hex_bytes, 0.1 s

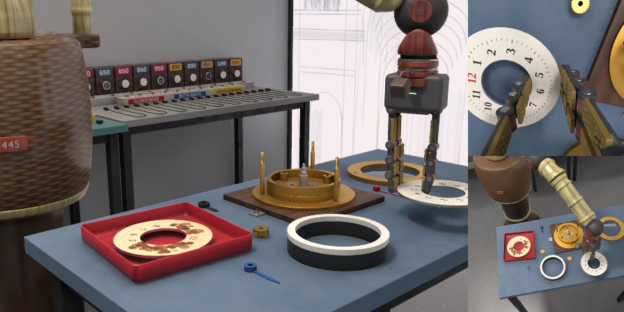R 296 272 953, 0 100 0, -84 0 54, 38. Camera 334, 0 23 97, 100 1 0

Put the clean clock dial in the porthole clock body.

80E897723800800800C69
